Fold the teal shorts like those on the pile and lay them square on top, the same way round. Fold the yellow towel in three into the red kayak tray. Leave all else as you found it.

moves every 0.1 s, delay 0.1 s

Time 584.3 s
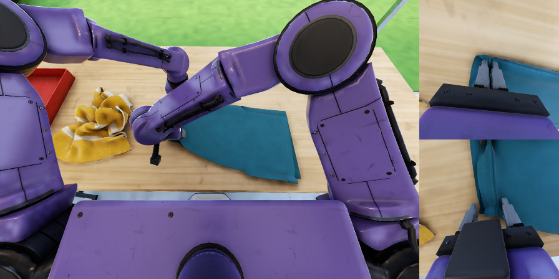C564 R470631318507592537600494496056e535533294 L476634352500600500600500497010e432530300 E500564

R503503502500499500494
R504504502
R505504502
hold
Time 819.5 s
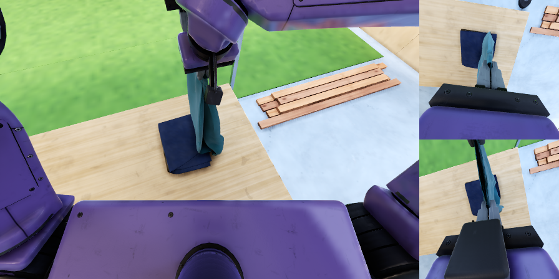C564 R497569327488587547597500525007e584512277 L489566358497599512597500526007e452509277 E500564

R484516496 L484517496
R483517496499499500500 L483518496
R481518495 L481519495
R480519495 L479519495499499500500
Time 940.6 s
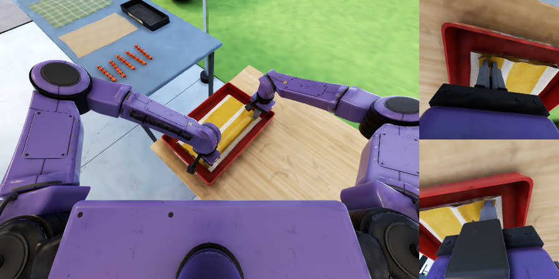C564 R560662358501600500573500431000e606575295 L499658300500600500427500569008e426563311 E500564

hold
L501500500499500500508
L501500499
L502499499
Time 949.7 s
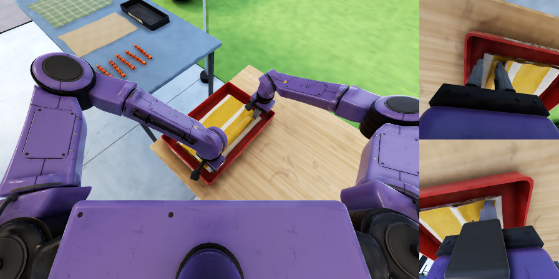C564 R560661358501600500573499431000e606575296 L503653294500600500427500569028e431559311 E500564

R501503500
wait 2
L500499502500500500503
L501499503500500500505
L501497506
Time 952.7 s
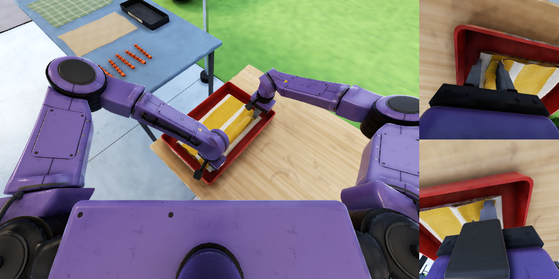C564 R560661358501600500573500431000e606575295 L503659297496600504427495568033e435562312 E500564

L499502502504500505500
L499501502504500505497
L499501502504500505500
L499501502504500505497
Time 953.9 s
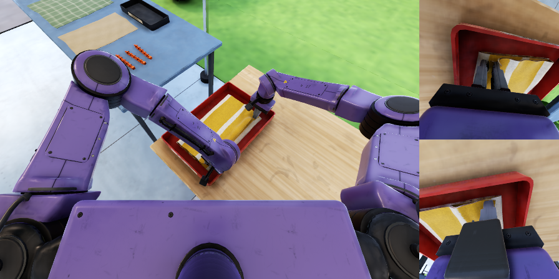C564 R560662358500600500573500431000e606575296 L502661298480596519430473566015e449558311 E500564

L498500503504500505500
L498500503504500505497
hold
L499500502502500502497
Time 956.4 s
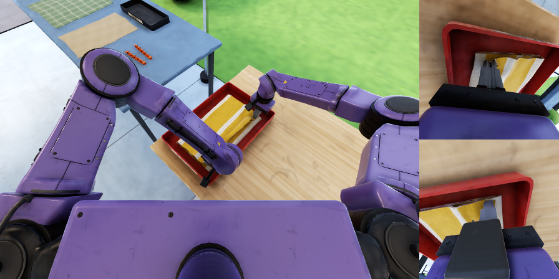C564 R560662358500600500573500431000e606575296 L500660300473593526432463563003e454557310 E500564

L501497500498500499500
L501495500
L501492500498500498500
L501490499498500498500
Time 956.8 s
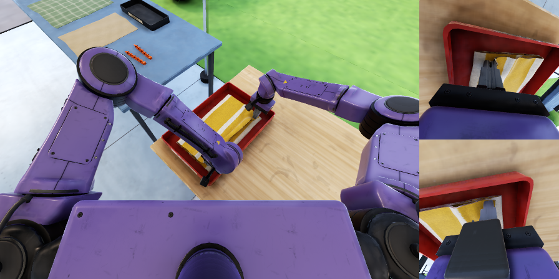C564 R560662358500600500573500431000e606575296 L500659300474594524432465564003e453556310 E500564

L501489499497500498500
L502490498
L502491498497500498500
L502492498497501498500
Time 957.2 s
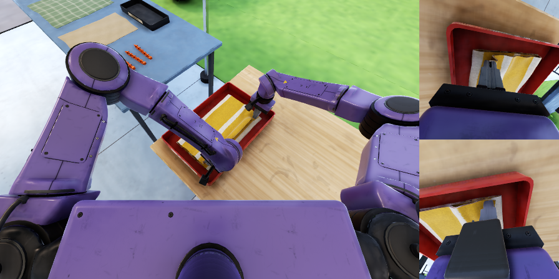C564 R560662358501600500573500431000e606575296 L500656299476595522431468565003e450554310 E500564

L502494498497501497500
L502495497497500497500
L503496496497500497500
L503496496497500497500
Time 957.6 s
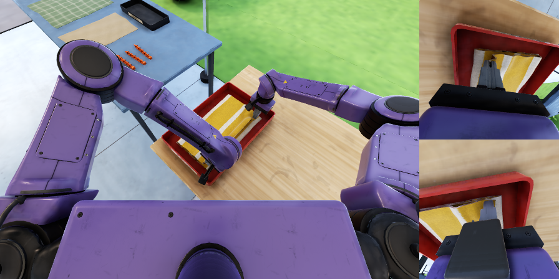C564 R560662358501600500573500431000e606575296 L501654298479596519430472566003e448553310 E500564

L504497495497500497500
L504498495497500497500
L504498494497500497500e491504502
L503498495497500497500
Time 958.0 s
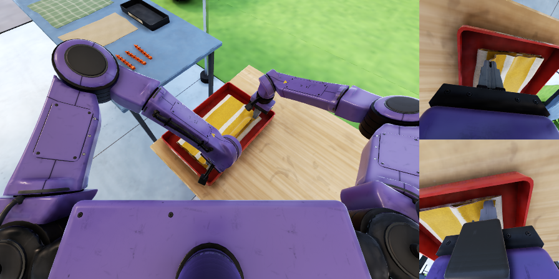C564 R560662358501600500573500431000e606575296 L502653297482597516430476567003e446553310 E500564

L503498496497500497500
L502499497497500497500
L502499497497500497500
hold
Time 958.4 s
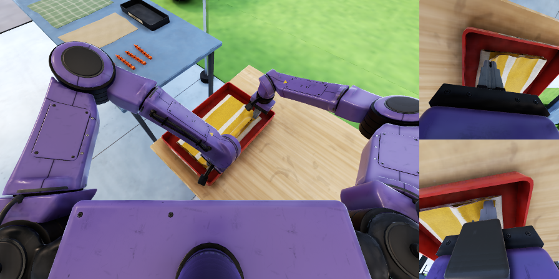C564 R560662358500600500573500431000e606575296 L503652295485598513429480567003e444554311 E500564

L501500499498500498500
hold
hold
hold
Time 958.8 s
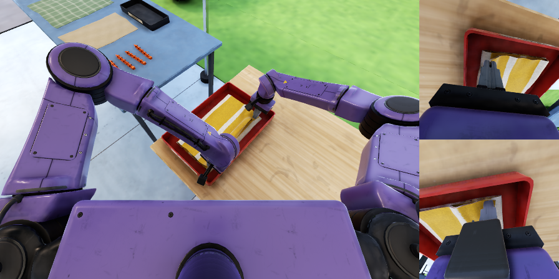C564 R560662358500600500573500431000e606575296 L503652295487598511429483568003e442555311 E500564

L500499501499500499500
L500498501498500498500
L499495501497500497500
L499493501497500497500
L498490502497500496500
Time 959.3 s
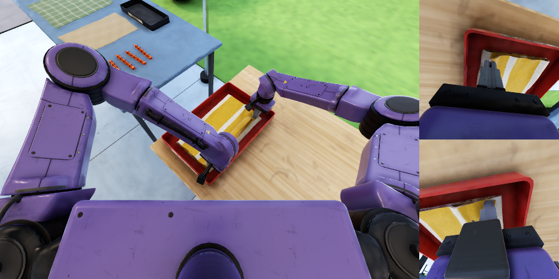C564 R560662358500600500573500431000e606575296 L503652295488599510428485568003e440555311 E500564

L498489502497500496500
L497487503497500496500
L497487503496500497500
L496486503496500497500
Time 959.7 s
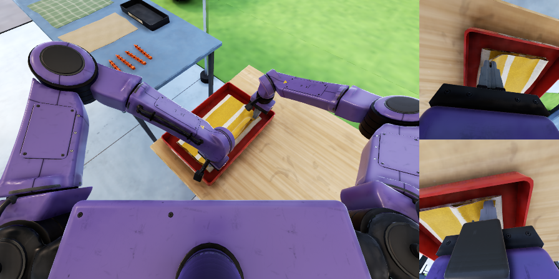C564 R560662358500600500573500431000e606575296 L502648295493599507428490568003e435554310 E500564

L497487503496500497500e482498497
L497488503497500496500e481500497
L498490502497500496500e484502497
L498492502497499497500e485502498
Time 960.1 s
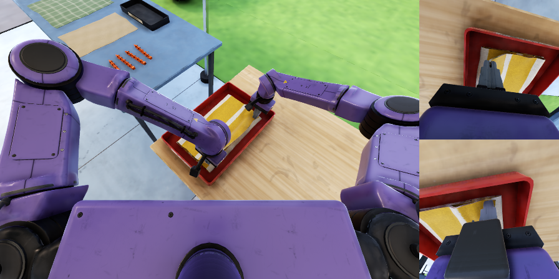C564 R560662358500600500573500431000e606575296 L501644296496600504428495569003e430552310 E500564

L499494501497499497500
hold
hold
L500500501499500499500
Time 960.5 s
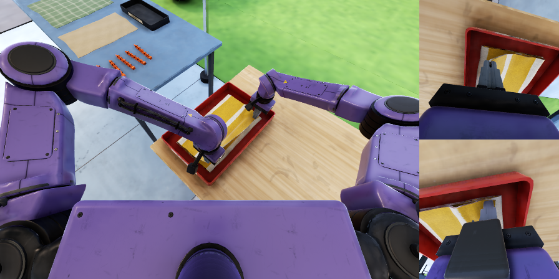C564 R560662358500600500573500431000e606575295 L501642297499600501427499568003e425553309 E500564

hold
hold
hold
L501502499
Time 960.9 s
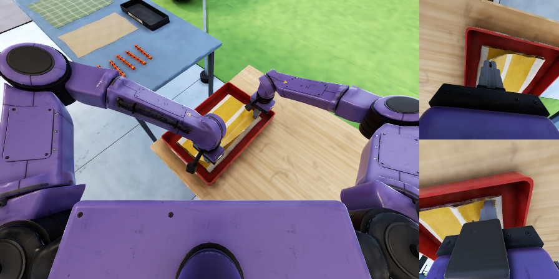C564 R560662358500600500573500431000e606575296 L501642297500600500427500568003e425553309 E500564

L502504498499500499500
L503508496498501499500
L504512496498501498500
L504515495497501498500
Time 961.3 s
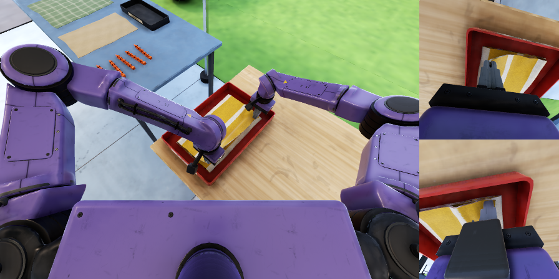C564 R560662358500600500573500431000e606575296 L501643296501600499427501569003e425554309 E500564

L504517495498500498500
L504516495498500498500
L504516495498500498500e500515503
L504515496498500498500
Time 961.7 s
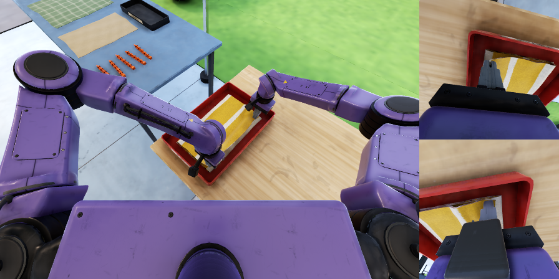C564 R560662358501600500573500431000e606575296 L503649294503600497428504569003e426558310 E500564

L503515497498500498500
L502514497
L502514497499500498500
L503513498499500498500
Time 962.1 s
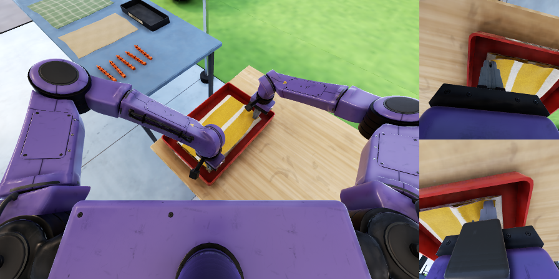C564 R560662358501600500573499431000e606576296 L503653293504600495428506569003e427562311 E500564

L502513498498500498500
L502512498498500498500
L502511499
L502508499499500498500
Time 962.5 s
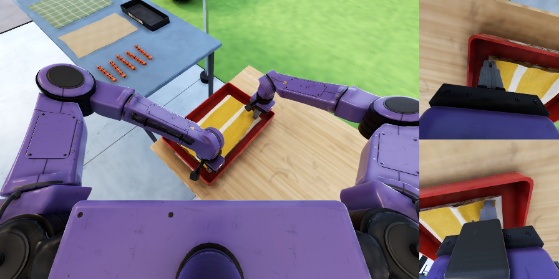C564 R560662358501600500573499431000e606575296 L504658292506600494428509569003e427566311 E500564

L501506499
L501503500499500499500
L500502500499500499500
hold
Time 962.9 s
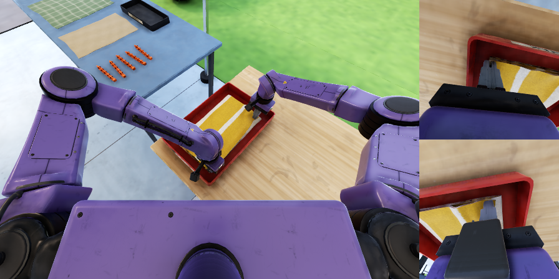C564 R560662358501600500573500431000e606575296 L504659292507600493428510569003e427567311 E500564

hold
hold
L500500501499500500510
R500503499 L500500501499500500507
R500502499
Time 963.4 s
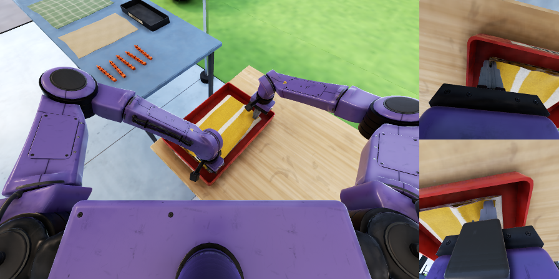C564 R560662358501600500573500431000e606575296 L504659292508599492428511569013e426567311 E500564

R500501499 L500500502500500500505
R500499500 L499499502e498504499
R500496500 Le498503499
R500492499 L499496501
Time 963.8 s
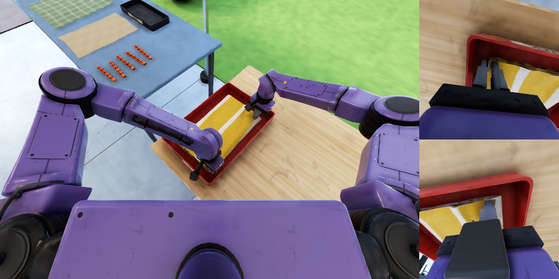C564 R560662358501600500573499431000e606575295 L504659292507599492428511568014e426567311 E500564

R500487499 L499493501501500501500
R500483500500500501500 L499488501
R500480500 L499485500502500502503
R501478500 L499481500
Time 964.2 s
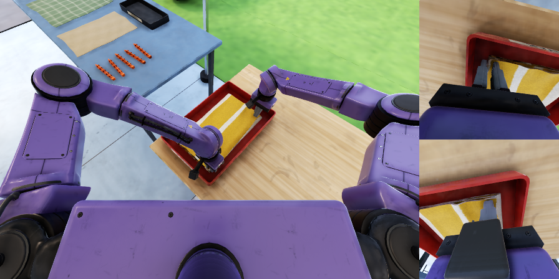C564 R560657357501600500573499431000e607573294 L504655292507600493428510569014e425564310 E500564

R500477499500500500510 L499480500501500502508
R500477498 L499478501501500502500e498485499
R500475497500500500510 L499476501501500502508e499484498
R500472496 L498472501e496483497
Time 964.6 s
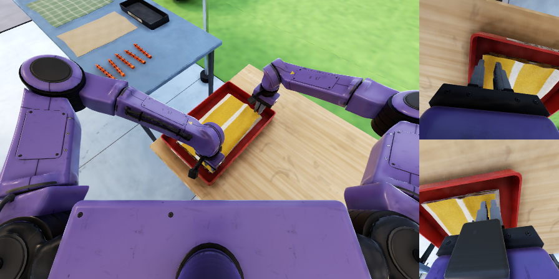C564 R560650357500600500573500431010e608569294 L503649292505600494428508569023e425560310 E500564

R501470494499500500510 L497470501501500501508e496480495
R501467492 L496467500501500501500e493478494
R501465490499500500510 L496466500502500501507e493477493
R501464489500500500500 L495465500502500502500e493478493
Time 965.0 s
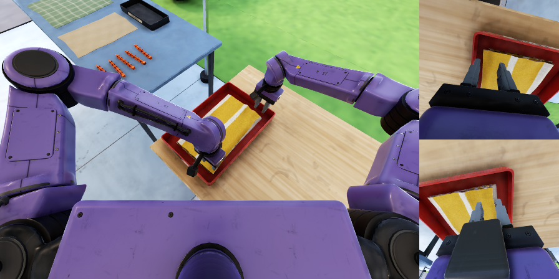C564 R560642356500600500573500431031e610566292 L503641293504600496428506569039e424555309 E500564

R501464489500500500510 L495465500501500502508
R501465489 L495465500501500502500
R501468490500500500510 L495468500501500502508
R501472490 L496471500
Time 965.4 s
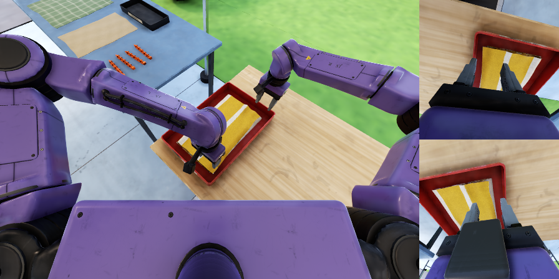C564 R560631352500600500573500431051e613561289 L501631293502600497427504569054e421548306 E500564

R501476491499500500510 L496476500501500501508
R501481493 L497481501501500501500
R500487495 L498487501501500502500
R500492497 L499492501e500497499
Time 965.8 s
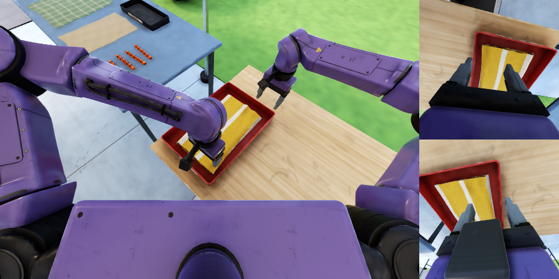C564 R561623349500600500573500431071e615557286 L500622293501600499427502569070e420542304 E500564

hold
hold
hold
hold
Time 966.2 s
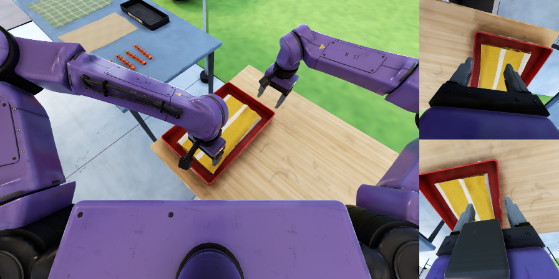C564 R561621349500600499573500431071e615556286 L500620293500600499427500569070e420541303 E500564

hold
hold
L499500499
hold
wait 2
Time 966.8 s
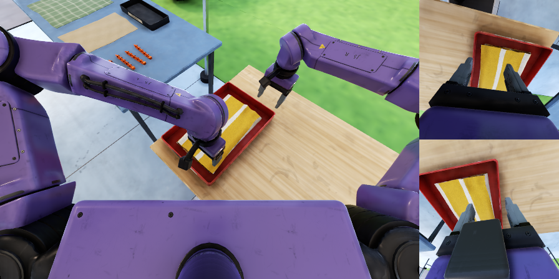C564 R561621349500600499573500431071e615556286 L499620293500600499427500569070e420541303 E500564

hold
hold
hold
hold
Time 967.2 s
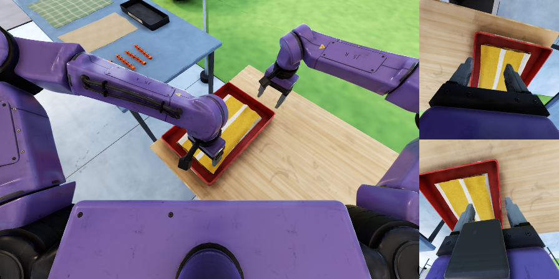C564 R561621349500600499573500431071e615556286 L499620293500600499427500569070e420541303 E500564

hold
hold
hold
hold
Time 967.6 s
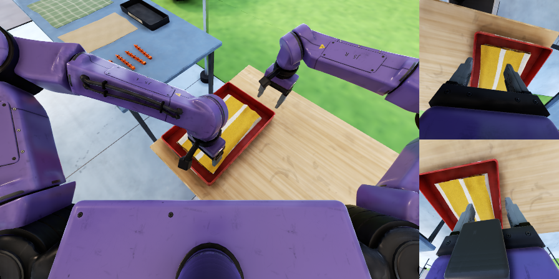C564 R561621349500600499573500431071e615556286 L499620293500600499427500569070e420541303 E500564

done
